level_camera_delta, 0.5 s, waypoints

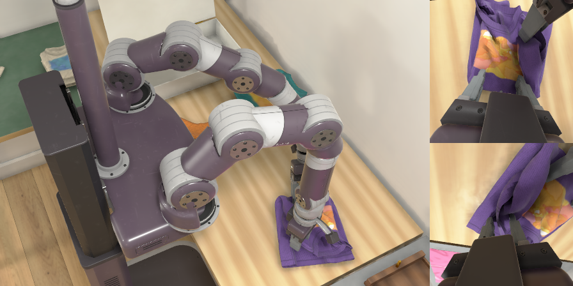R 228 1282 700, -1 100 0, 63 0 78, 35. L 267 1286 828, 5 84 -53, -100 0 -10, 69. Base. Camera 1313, 0 78 63, 100 0 0

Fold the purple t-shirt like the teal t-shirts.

R500500500500500500489 L500501500500500500501 B500500500
